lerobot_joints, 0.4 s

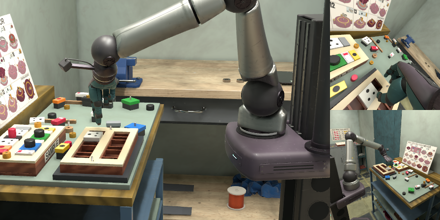R joints -49 32 -51 96 -15 61 93, 526 -24 105, 1 -1 -100, 12 -99 1, 30, tips 15 16 124, 15 79 125, 6 44 74, -10 41 66, -21 39 59. Torso joints 623. Base. Camera 509 1387 547, -12 -95 -29, -99 12 0
{"j1.pos": -49.2, "j2.pos": 31.7, "j3.pos": -51.4, "j4.pos": 95.9, "j5.pos": -15.1, "j6.pos": 60.8, "j7.pos": 93.3, "grip.pos": 31, "thumb_x.pos": 15.3, "thumb_y.pos": 15.9, "thumb_z.pos": 124.3, "index_x.pos": 15.2, "index_y.pos": 78.5, "index_z.pos": 125.4, "middle_x.pos": 6.4, "middle_y.pos": 43.6, "middle_z.pos": 74.0, "ring_x.pos": -10.0, "ring_y.pos": 40.5, "ring_z.pos": 65.8, "little_x.pos": -21.4, "little_y.pos": 39.4, "little_z.pos": 59.2, "t1.pos": 622.9, "forward.pos": 0.0, "left.pos": 0.0, "turn_left.pos": 0.0}

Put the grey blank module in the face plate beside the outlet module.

{"j1.pos": -37.6, "j2.pos": 12.2, "j3.pos": -46.6, "j4.pos": 114.7, "j5.pos": -24.6, "j6.pos": 27.6, "j7.pos": 53.5, "grip.pos": 34, "thumb_x.pos": 15.3, "thumb_y.pos": 14.1, "thumb_z.pos": 124.3, "index_x.pos": 15.3, "index_y.pos": 80.1, "index_z.pos": 125.5, "middle_x.pos": 6.4, "middle_y.pos": 43.9, "middle_z.pos": 73.9, "ring_x.pos": -10.0, "ring_y.pos": 40.6, "ring_z.pos": 66.0, "little_x.pos": -21.1, "little_y.pos": 39.5, "little_z.pos": 59.3, "t1.pos": 622.8, "forward.pos": -0.1, "left.pos": -0.1, "turn_left.pos": 0.0}
